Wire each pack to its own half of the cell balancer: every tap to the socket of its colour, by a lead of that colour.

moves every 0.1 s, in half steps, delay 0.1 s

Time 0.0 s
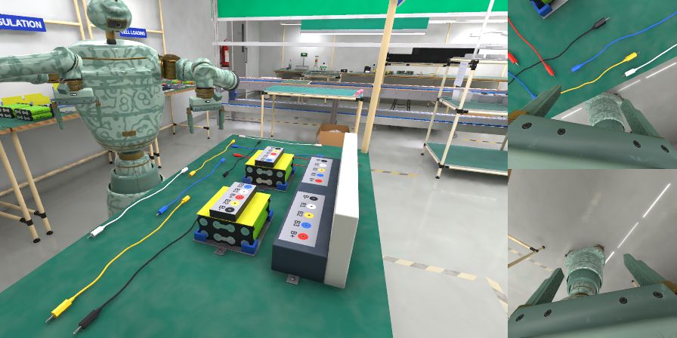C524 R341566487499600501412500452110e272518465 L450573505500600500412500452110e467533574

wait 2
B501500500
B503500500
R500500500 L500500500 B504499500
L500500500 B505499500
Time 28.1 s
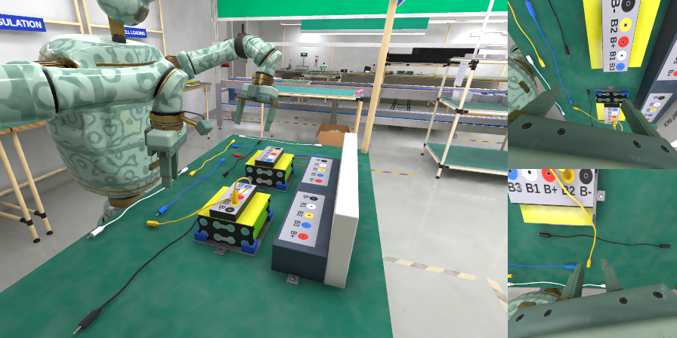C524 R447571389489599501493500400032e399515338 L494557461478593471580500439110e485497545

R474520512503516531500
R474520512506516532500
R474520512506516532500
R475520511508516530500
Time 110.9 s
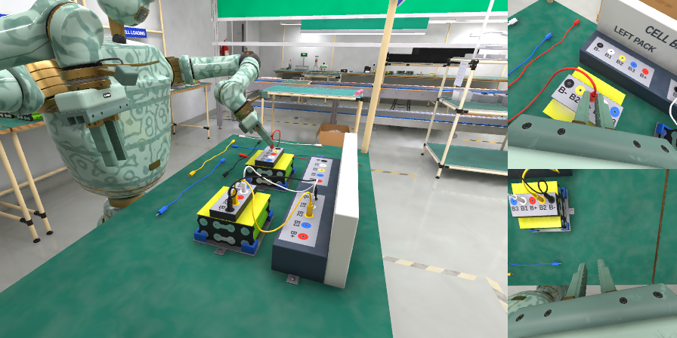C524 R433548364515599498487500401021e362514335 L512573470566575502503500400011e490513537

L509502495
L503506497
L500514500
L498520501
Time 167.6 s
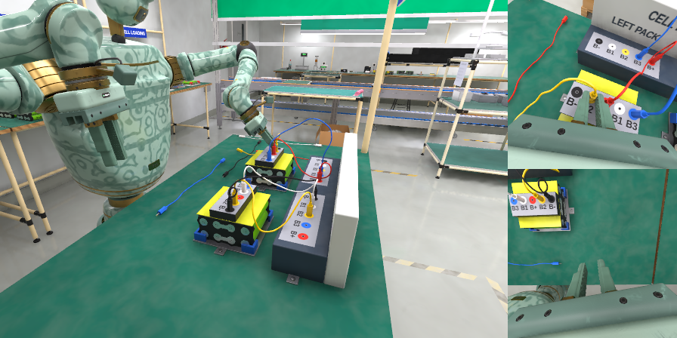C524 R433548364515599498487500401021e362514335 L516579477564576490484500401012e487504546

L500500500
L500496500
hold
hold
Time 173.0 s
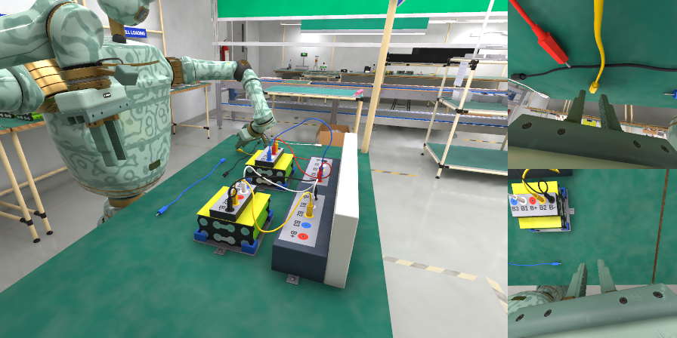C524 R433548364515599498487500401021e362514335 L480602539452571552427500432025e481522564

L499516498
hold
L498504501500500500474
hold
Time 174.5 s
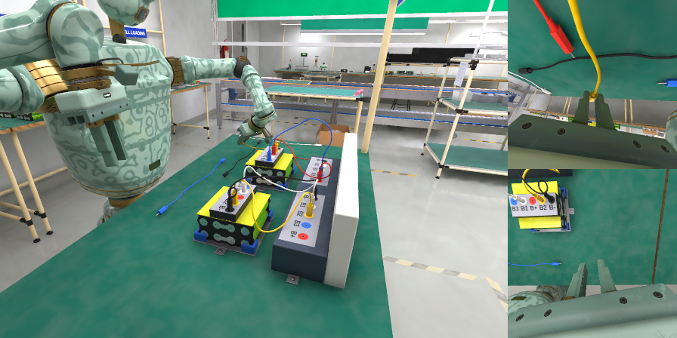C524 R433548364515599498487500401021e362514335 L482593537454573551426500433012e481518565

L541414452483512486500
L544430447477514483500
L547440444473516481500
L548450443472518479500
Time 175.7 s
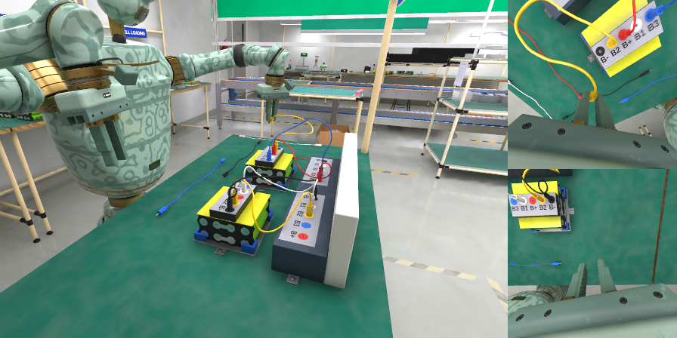C524 R433548364515599498487500401021e362514335 L513560499498600504407500462012e481506561

L555474435466516487500
L555476435465516490500
L553476436465516490500
L555476435465516490500
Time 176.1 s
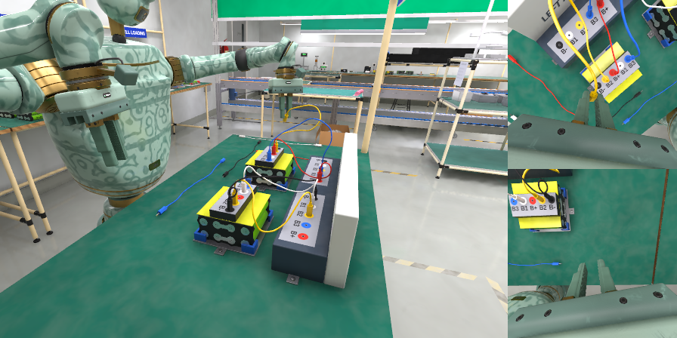C524 R433548364515599498487500401021e362514335 L525554484505598479403499474012e484510557

L553474433465516490500
L553476433465514493500
L555476435464514494500
L558476432465514496500
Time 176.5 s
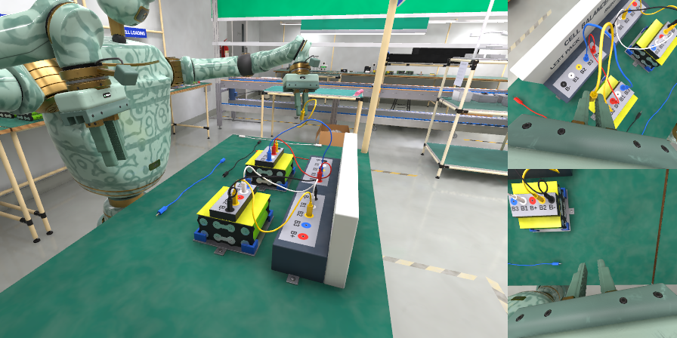C524 R433548364515599498487500401021e362514335 L537548470506589454401499486012e487515550

L561482430466514495500
L557508431471512496500
L547542441475508498500
L528578465483504499500
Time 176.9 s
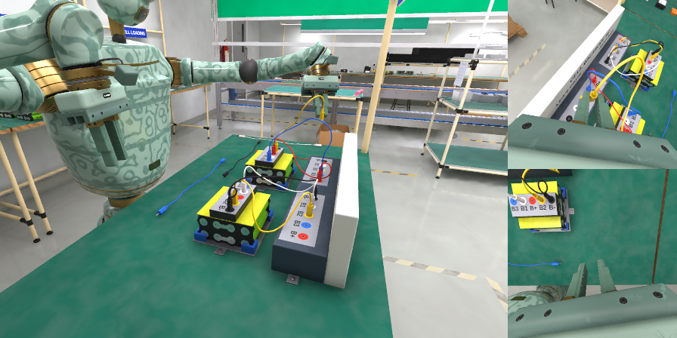C524 R433548364515599498487500401021e362514335 L550547455502575434400500497012e491520534

L509600489492502499500
L500598500
L498586501
L498570501
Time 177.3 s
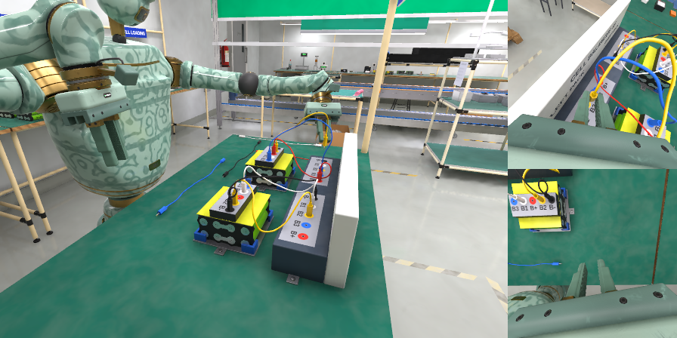C524 R433548364515599498487500401021e362514335 L552567452501571430400500499012e490532529

L497556500
L498538501
L500524500
L500512500
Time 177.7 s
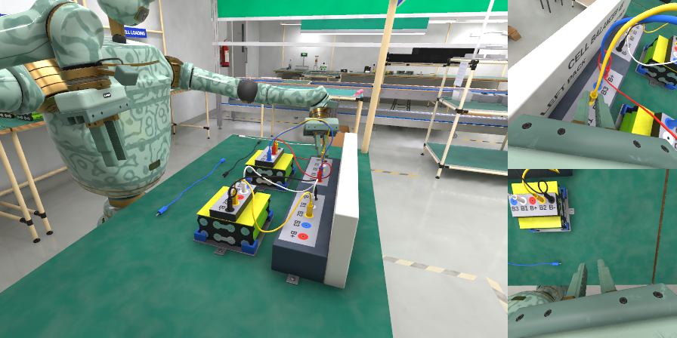C524 R433548364515599498487500401021e362514335 L552578452501571430400500499012e489538528

hold
hold
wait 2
L499504498
L497512497
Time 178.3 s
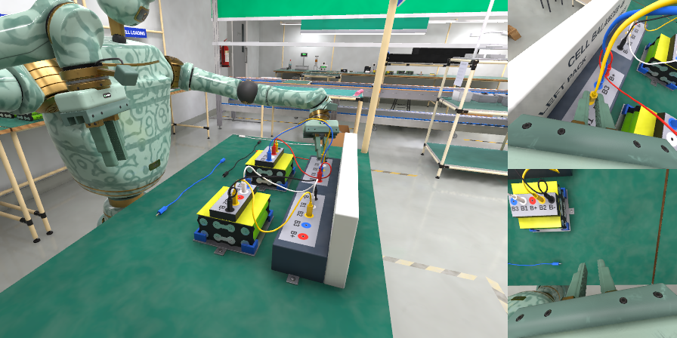C524 R433548364515599498487500401021e362514335 L552580452501571430400500499012e489539527

L497520497
L499524498
L500518500
hold
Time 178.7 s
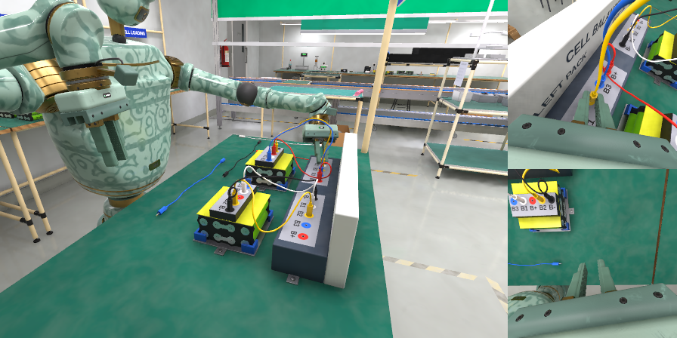C524 R433548364515599498487500401021e362514335 L552584451501571430400500499012e489541526

hold
hold
L498514501
L498522501
L498528501
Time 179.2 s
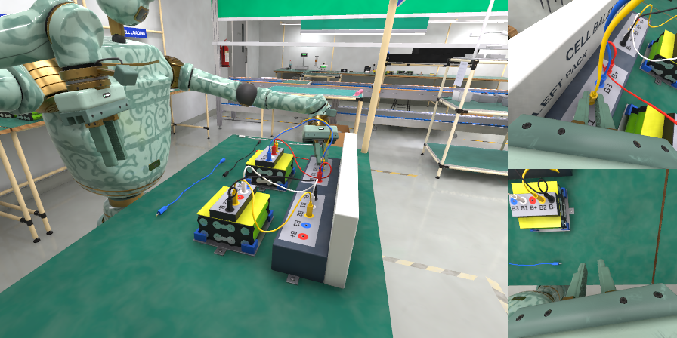C524 R433548364515599498487500401021e362514335 L552585451501571429400500499012e489541525

L498534501
L498534501
L500532500
L498528501
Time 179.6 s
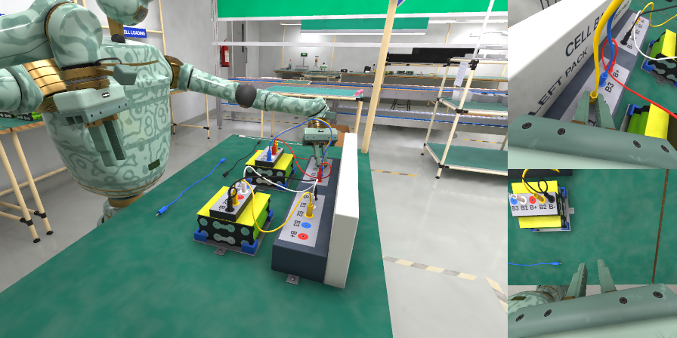C524 R433548364515599498487500401021e362514335 L552586451501570428400500499012e488543525

L498526501506500500500
L498516501e503496503
L498504501
L498498501
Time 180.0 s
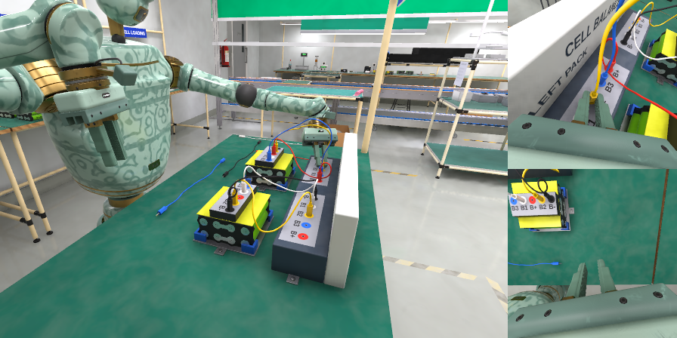C524 R433548364515599498487500401021e362514335 L552586451501570429400500499012e488542525

L498496501
L498494501
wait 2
L498494501500500500511
hold
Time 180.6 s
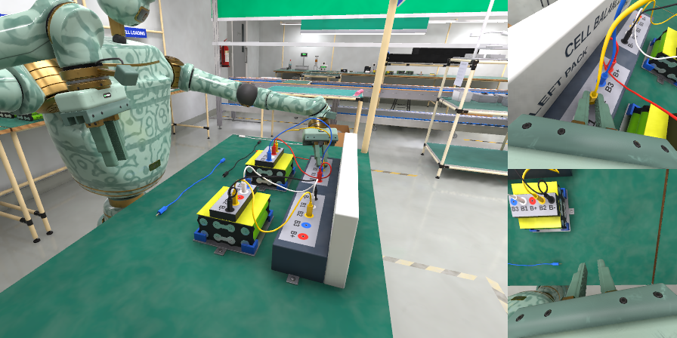C524 R433548364515599498487500401021e362514335 L552586451501571430400500499012e489541525

hold
hold
hold
hold
hold
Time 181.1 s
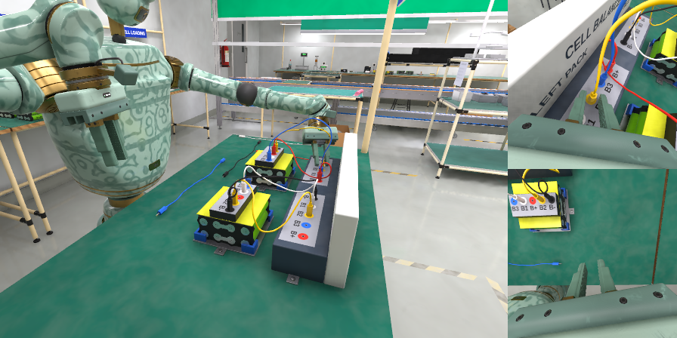C524 R433548364515599498487500401021e362514335 L552585451501571430400500499023e489541526

hold
hold
R521504506500496503511 L497494515
R542508512501492507500e554486493 L495488531
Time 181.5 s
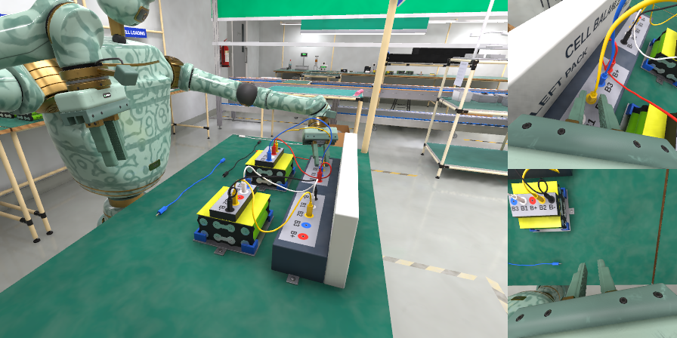C524 R433548364515599498487500401021e362514335 L552585452501571430400500499023e489541526

R541516526500482513500e567484498 L489486546
R527524540501474517500 L481482555
R511524541500472518500 L482462568
R501522536498472520500 L487442577
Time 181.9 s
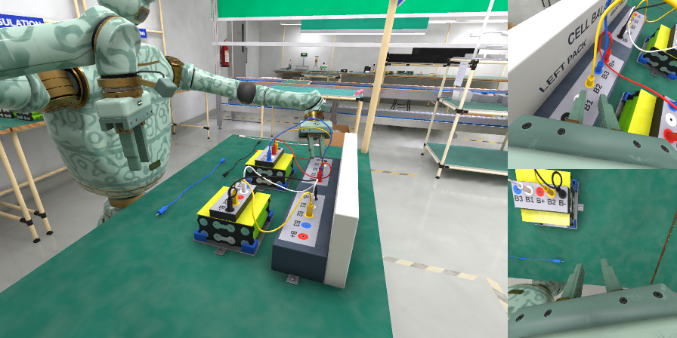C524 R441552371504600500503500400032e375510334 L549581462501571430400500498023e488541538

R496520535497470521500 L493430577
R495518534496470520500 L496426575501498502500
R492520533496472520500 L497422576506490500500
R490520532496472520500 L497428576511484501500e484448558
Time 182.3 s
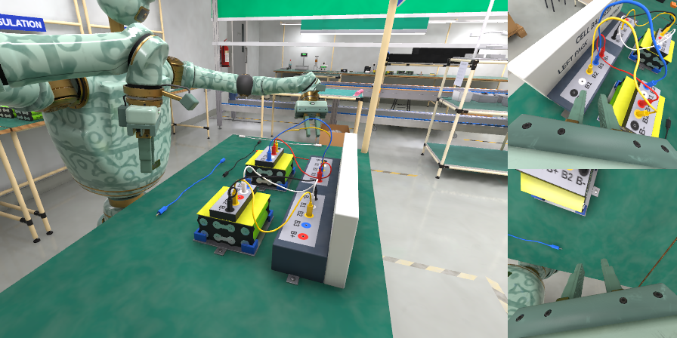C524 R440557378488599497525500403032e387507336 L548567479503572431400500496023e485536553

R490518532493470519500 L497430576515478503500e482446552
R490518535492472518500 L496434575517472504500
R490520535492472518500 L494438576518470506500
R489520533492472518500 L491446576518470506500
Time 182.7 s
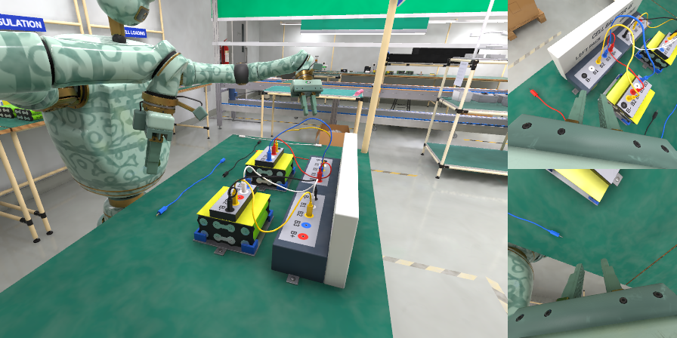C524 R438562385476596487545500411032e399505339 L547552496514579441403500478023e481525565

R489520530489470518500 L484450577518470506500
R490520532489470518500 L474452577519470507500
R489522533487472516500 L455458567518470508500
R490522532486472515500 L436464555519470510500
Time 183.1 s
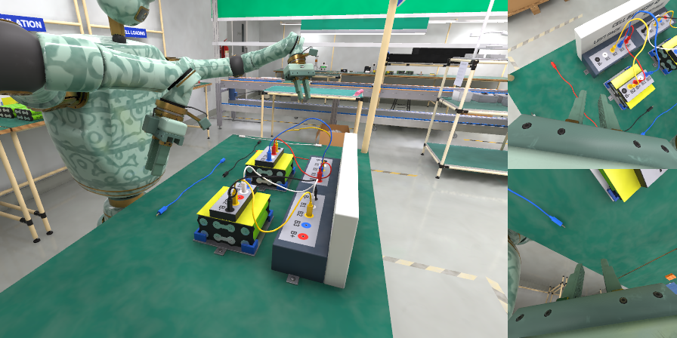C524 R436566392467591473564500423032e413504346 L543541512522587456410500456023e475517574

R491522529486472515500 L422472541518470511500
R491524529485472513500 L414476529516470513500
R491528529485470513500 L408482521515470514500
R492528528483470511500 L405486515515470514500
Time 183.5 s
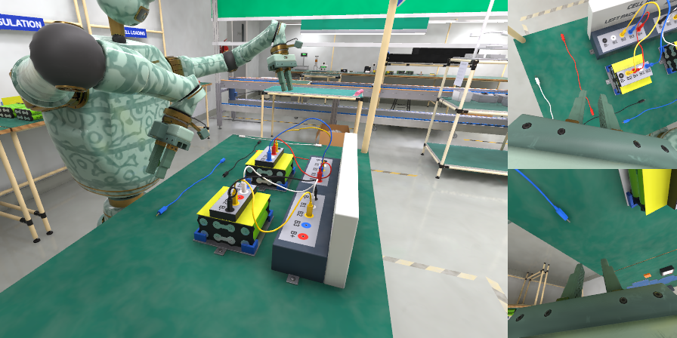C524 R434572399466583455579500439032e427504357 L526535521523593473423500436023e467513582

R494526526482472510500 L405492512514470517500
R494528526482472510500e552506574 L404498511514470517500
R494534526482472510500e549514576 L403514512511472517500
R494538526482472507500 L405530515509478513500
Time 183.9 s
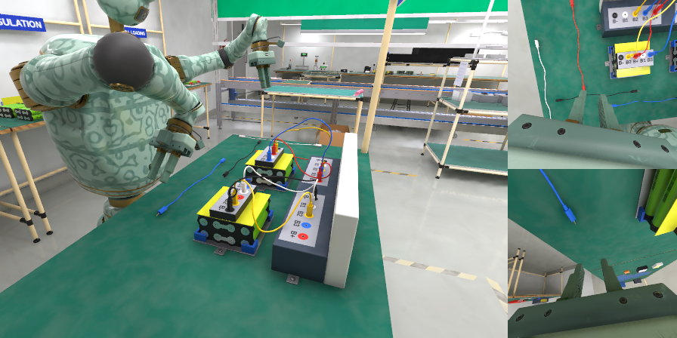C524 R433578405471572437591500458032e440505372 L505534524519597487441501420023e461510587

R492546528485476505500 L422544514506486510500
R494552526490482503500 L442552512504492507500
R497544518 L465546509
R499534511500498500500 L480536504
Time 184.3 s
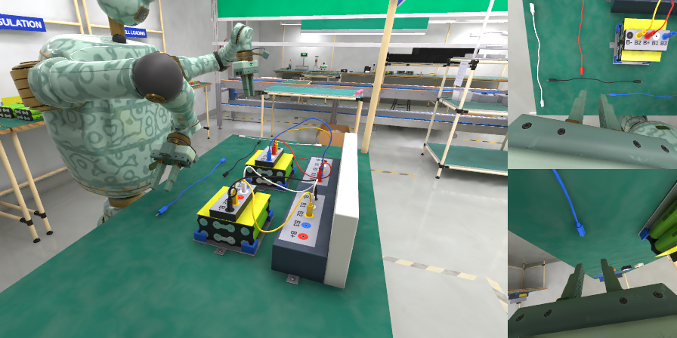C524 R432589410479564426596500473032e448513388 L490544527514599492449501414023e454513592

R498518504500500500500 L490518501500500503500
R498506501 L496504501
hold
hold
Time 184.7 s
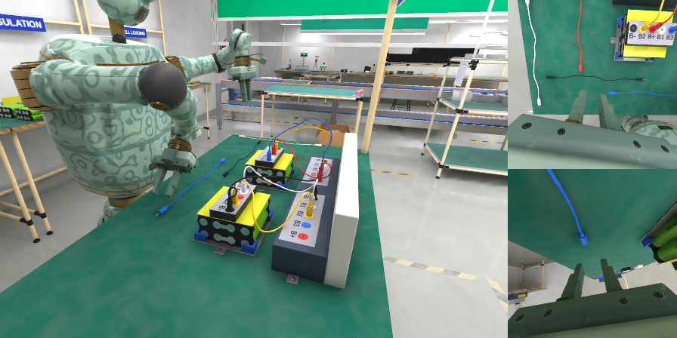C524 R432592411479564426596500473032e449517391 L489548527513599492449500414023e452515594

hold
R494516502500504500492
R491532505500506500500e500538500
R493542504500508500500
R494546502502510499500
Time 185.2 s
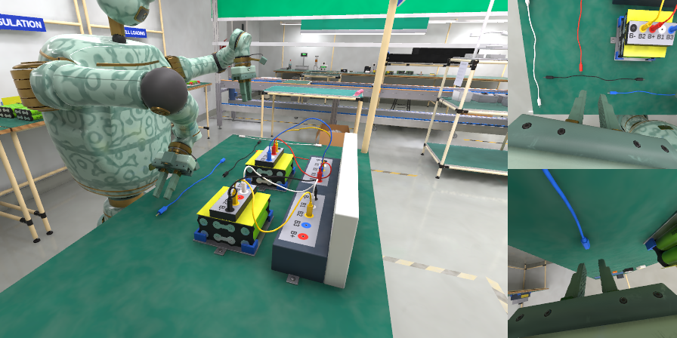C524 R431596412477564427596500471024e449521391 L489548527513599492449500414023e452515594

R497540503
R498530501
R500522500500500500500
R499514498
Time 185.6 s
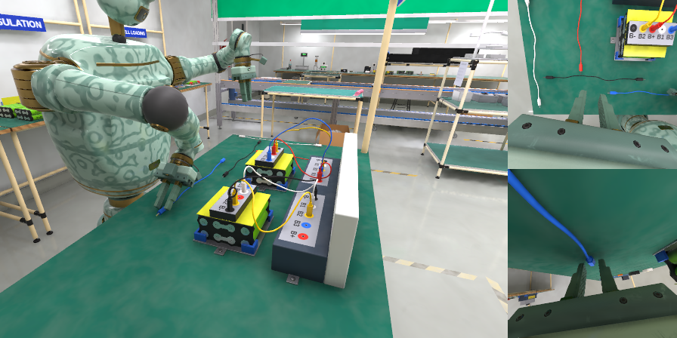C524 R430604412474565428594500466024e449529391 L489548527513599492449500414023e452515594

R500508500
R500508500502500499477
hold
hold
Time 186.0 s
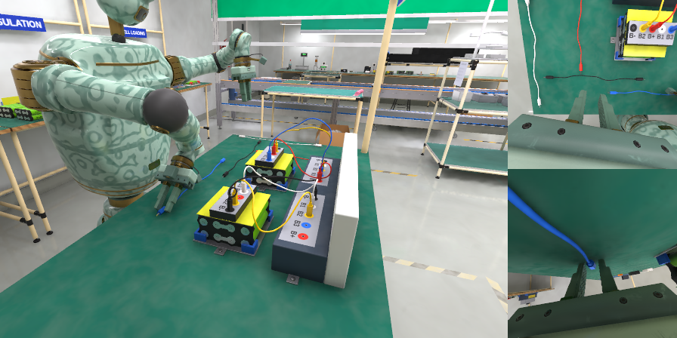C524 R430605412474564427594500466024e449530392 L489548527513599492449500414023e452515594

hold
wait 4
R502484499
R502456493e500464484
R506432476506506498500e489440454
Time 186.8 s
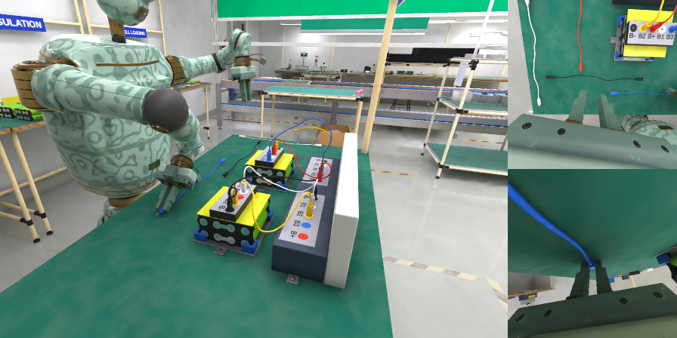C524 R430604412474564428594500466013e449529391 L489548527513599492449500414023e452515594

R512424456512512495500e472432424
R517434440518516493500e452442394
R518454435521522490500 L499500498
R516470436522524489500
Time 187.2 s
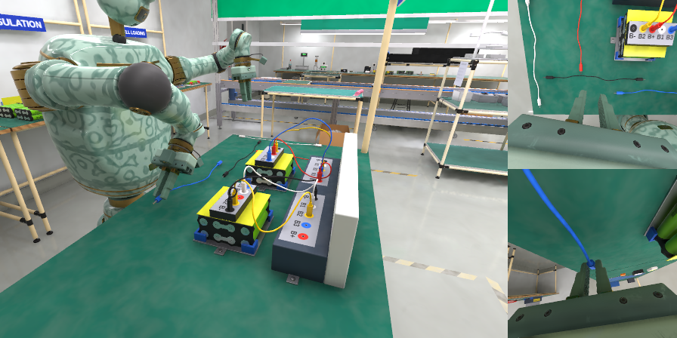C524 R433590404472572436591500459013e443516375 L489548527513599492449500414023e452515594

R516478442522524486500
R516482444522524486500
R514484446521522485500
R516484444521522482500
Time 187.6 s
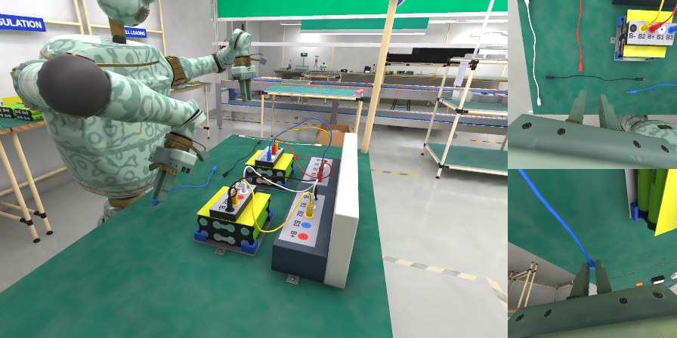C524 R437585391469584456582500443013e425514353 L489548527513599492449500414023e452515594

R515482447520524483500
R514478451518524482500
R512470456517524480500
R509460471517524480500
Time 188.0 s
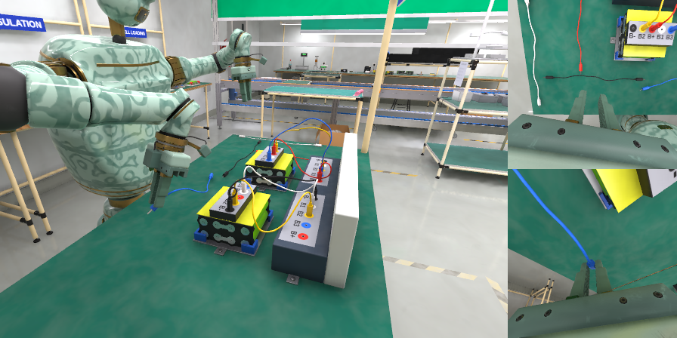C524 R440580380475594475571500429013e406515340 L489548527513599492449500414023e452515594

R510452487519524479500
R516454507516522479500
R525462523515524477500
R534472534515524477500
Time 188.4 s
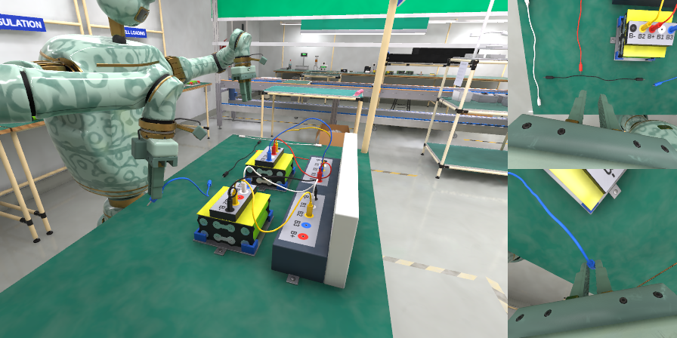C524 R443571376488599491557500418013e393514336 L489548527513599492449500414023e452515594

R538480536513522476500
R540486537513524476500
R539490540512524474500
R539490540509522474500
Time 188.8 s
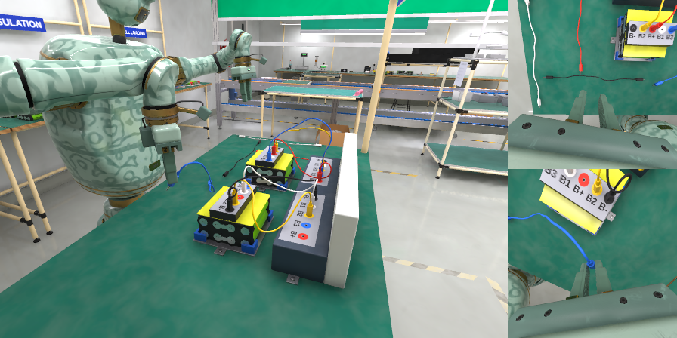C524 R451566384505600502541500409013e393514336 L489548527513599492449500414023e452515594

R539488540509522474500
R541488539508524472500
R541490539508524472500
R541490539505524472500
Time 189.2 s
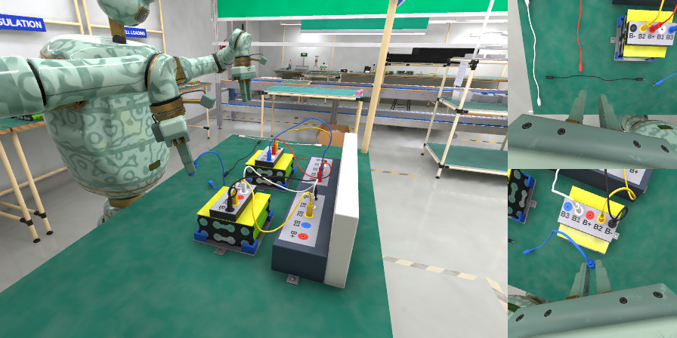C524 R461564393525597506524500403013e396514337 L489548527513599492449500414023e452515594

R541490536504524473500
R542492537502524472500
R545496538502524472500e549512521
R552502540501522473500
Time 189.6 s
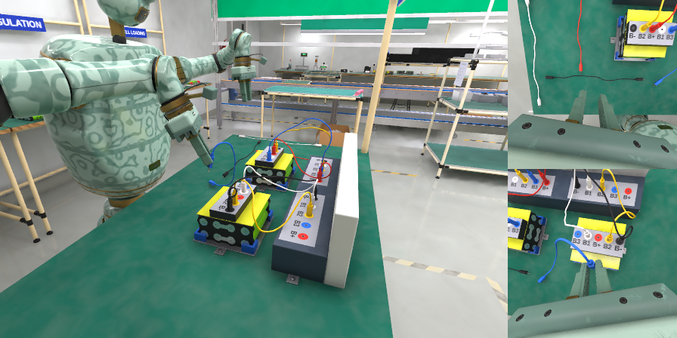C524 R470562401545589502505500400013e404514340 L489548527513599492449500414023e452515594

R560508543499522472500
R562522536499520477500
R559534523498516486500
R546540508498508491500
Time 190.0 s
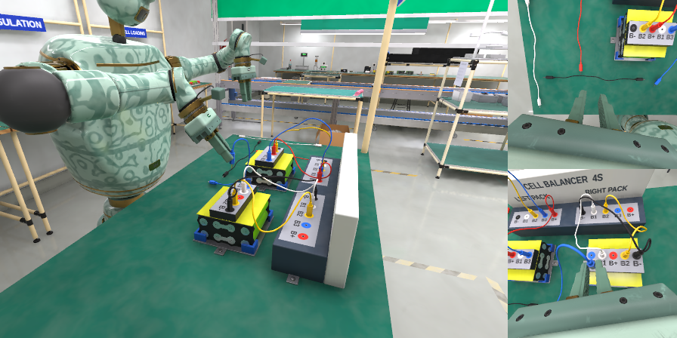C524 R483565410561579493488501401013e418518347 L489548527513599492449500414023e452515594

R531538497
R519530494
R512520495
R505512496
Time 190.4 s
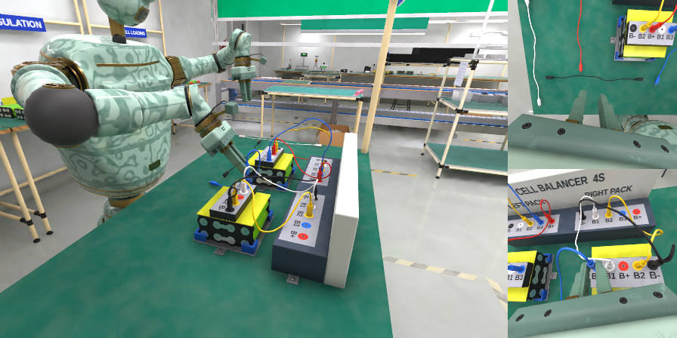C524 R491572411563577490485501401013e423524351 L489548527513599492449500414023e452515594

R502504499500502500500
hold
hold
R499500498
